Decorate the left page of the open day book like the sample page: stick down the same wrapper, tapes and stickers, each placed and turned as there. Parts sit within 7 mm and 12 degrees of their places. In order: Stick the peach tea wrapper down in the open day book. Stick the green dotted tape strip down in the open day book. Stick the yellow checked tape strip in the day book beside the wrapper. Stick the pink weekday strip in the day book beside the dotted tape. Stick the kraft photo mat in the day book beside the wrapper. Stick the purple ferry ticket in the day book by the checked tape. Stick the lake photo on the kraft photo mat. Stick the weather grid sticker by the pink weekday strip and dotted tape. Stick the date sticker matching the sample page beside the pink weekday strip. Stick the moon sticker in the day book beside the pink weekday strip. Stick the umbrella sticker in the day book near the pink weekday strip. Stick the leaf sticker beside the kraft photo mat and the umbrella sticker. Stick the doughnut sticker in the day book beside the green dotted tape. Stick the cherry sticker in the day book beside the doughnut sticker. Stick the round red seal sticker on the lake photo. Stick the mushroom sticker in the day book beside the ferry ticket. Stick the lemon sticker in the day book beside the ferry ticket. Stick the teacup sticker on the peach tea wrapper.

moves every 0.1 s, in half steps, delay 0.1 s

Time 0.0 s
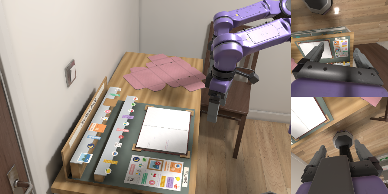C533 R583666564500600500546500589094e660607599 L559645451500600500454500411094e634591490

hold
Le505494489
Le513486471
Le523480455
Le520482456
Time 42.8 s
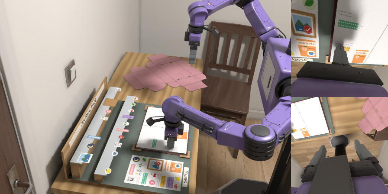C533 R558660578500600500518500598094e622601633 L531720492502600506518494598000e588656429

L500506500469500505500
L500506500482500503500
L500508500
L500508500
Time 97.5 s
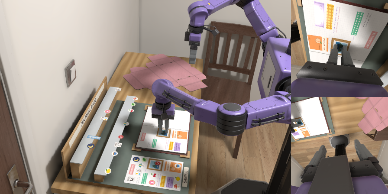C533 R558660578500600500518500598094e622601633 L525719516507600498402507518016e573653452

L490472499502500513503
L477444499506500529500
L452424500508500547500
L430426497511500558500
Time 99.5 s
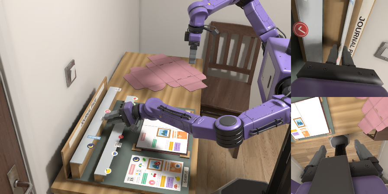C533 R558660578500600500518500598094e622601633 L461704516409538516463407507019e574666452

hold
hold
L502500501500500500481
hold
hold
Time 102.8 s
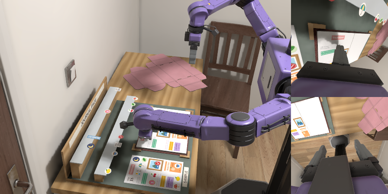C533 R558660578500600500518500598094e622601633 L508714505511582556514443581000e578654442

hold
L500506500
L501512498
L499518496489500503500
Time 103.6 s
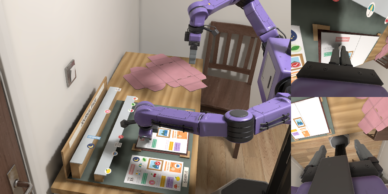C533 R558660578500600500518500598094e622601633 L508718504508591541516458589004e577653443

L499510491451500510506
L500512494453500508500
L499512496456500507500
L499512496462500507500
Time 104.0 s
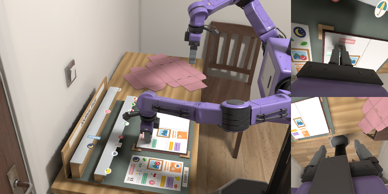C533 R558660578500600500518500598094e622601633 L507720502503599513518487598010e574647449

L501512498469500505500
L501510498480500504500
L501506498
L500504500
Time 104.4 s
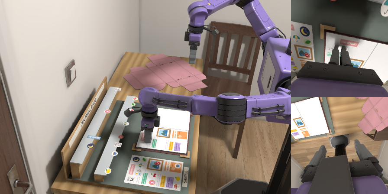C533 R558660578500600500518500598094e622601633 L507722502500600495518505598010e572644455

hold
L500502500
L500498500
L500494500
L500492500500500500506
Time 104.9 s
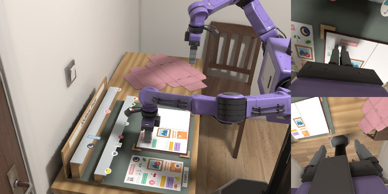C533 R558660578500600500518500598094e622601633 L507722502499600495518506598010e572644456

L501492498498500499500
L501496496496500501500
L499500496
L501504498
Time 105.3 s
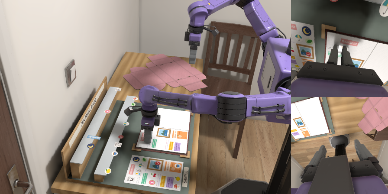C533 R558660578500600500518500598094e622601633 L507720501499600493518507598016e572643456

L500508500
L500510500
L500508500
hold
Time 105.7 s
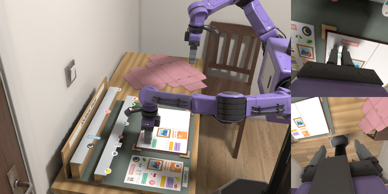C533 R558660578500600500518500598094e622601633 L507722501499600493518507598016e572643456

L500498500
L500488500
L500484500
hold
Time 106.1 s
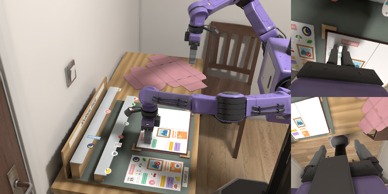C533 R558660578500600500518500598094e622601633 L507721501499600493518507598016e572643456

hold
hold
hold
L497476510506492500503
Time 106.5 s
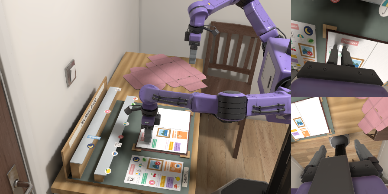C533 R558660578500600500518500598094e622601633 L507720501499600493518507598016e572642456

L495452524515482498500
L491438543528466498500
L487442561536456499500
L481452574539450502500
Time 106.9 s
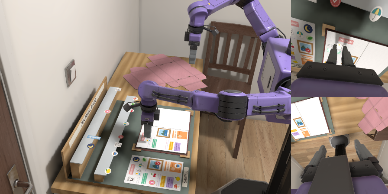C533 R558660578500600500518500598094e622601633 L506713505500600500508500600019e572641455

L479460581541448504500
L478468585542448507500
L477474587543448511500
L477478587541448515500
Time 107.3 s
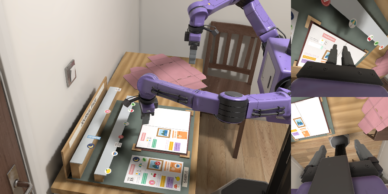C533 R558660578500600500518500598094e622601633 L503706519494597524477475594019e572643454

L475482587538448518500
L473484588537448522500
L472486590534448525500
L472488590533448529500
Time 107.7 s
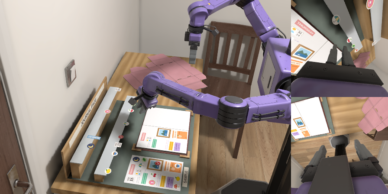C533 R558660578500600500518500598094e622601633 L498702534474587541453451574019e572647453

L472492590530448530500e489518528
L470494589530450532500e484516545
L470496591527450536500e480522565
L466500590524450539500
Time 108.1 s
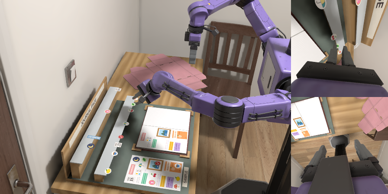C533 R558660578500600500518500598094e622601633 L493700550446572543444431545019e570649458

L462502589521448540500
L457506585517448541500
L452508579514450542500e498564642
L450514566509464532500e511574627
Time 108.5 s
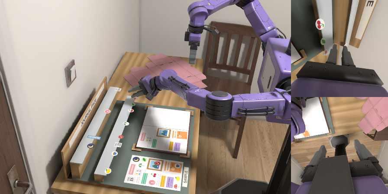C533 R558660578500600500518500598094e622601633 L486701565420552530451415518019e567655475

L451518550504478520500e520570603
L452518527e518542577
L458516514
L467506506
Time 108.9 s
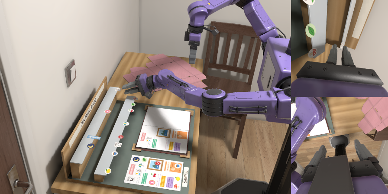C533 R558660578500600500518500598094e622601633 L477703575409539517462408507019e569666495

L475498505
hold
L496498501
L500498500
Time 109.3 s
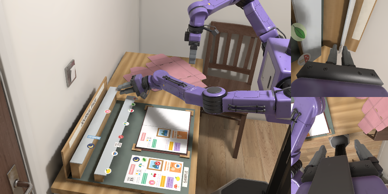C533 R558660578500600500518500598094e622601633 L471704576409538516462408507019e571667501

hold
hold
L500500500500500500481
hold
hold
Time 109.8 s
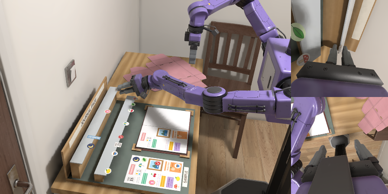C533 R558660578500600500518500598094e622601633 L471704576409538517462408507002e571667501

hold
L500506500
L500496500
L503484497
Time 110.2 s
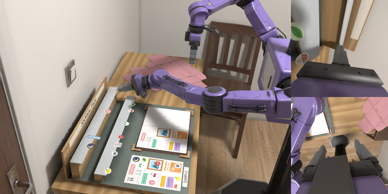C533 R559660578500600500518500598094e622601633 L471703576409537517463407507000e571667501

L517476474
L532472445499500496500
L543482409497500489500
L548492385496500480500
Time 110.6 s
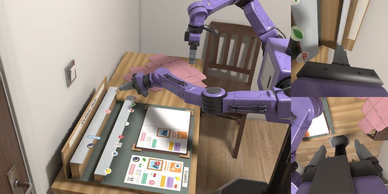C533 R558661578500600500518500598094e622601633 L474700572409538517462408508000e568664493

L549504371494500473500
L547508368495498469500
L546514368495498469500
L546516368495500469500
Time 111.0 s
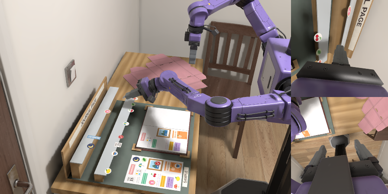C533 R558660578500600500518500598094e622601633 L483699551415551515450414510000e568659469

L546522366494500471500
L544524367494500471500
L542528366495498469500
L541532368493500469500
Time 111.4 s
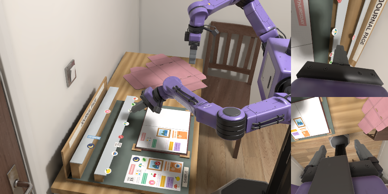C533 R558660578500600500518500598094e622601633 L491702528426565513436424512000e574656448

L541540370493500469500
L538548378494500471500
L530550405496498478500
L520546437498500487500
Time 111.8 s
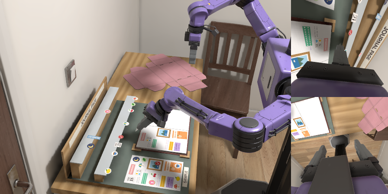C533 R558660578500600500518500598094e622601633 L498709505439578511423438515000e584655434

L509530471498500493500
hold
hold
hold
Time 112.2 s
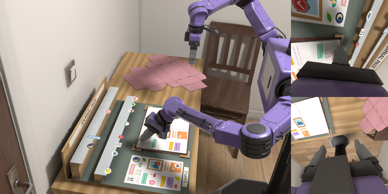C533 R558660578500600500518500598094e622601633 L500715497444582510419443515000e587656430

hold
L501506498
L501514498499500497500
L504518499497500482500
L506516500494500467510
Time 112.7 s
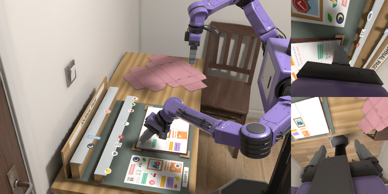C533 R558660578500600500518500598094e622601633 L500716496444582510419443515000e587656430

L508510500491500455507
L509510499490500451500
L509508499490500451500
L509510499492500451506
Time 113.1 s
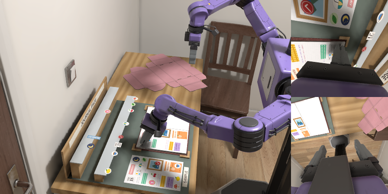C533 R558660578500600500518500598094e622601633 L502719496465594505408465517004e582654436

L506510500492500453500
L504512499492498458500
L502510501494498467500
L502512501495500475500
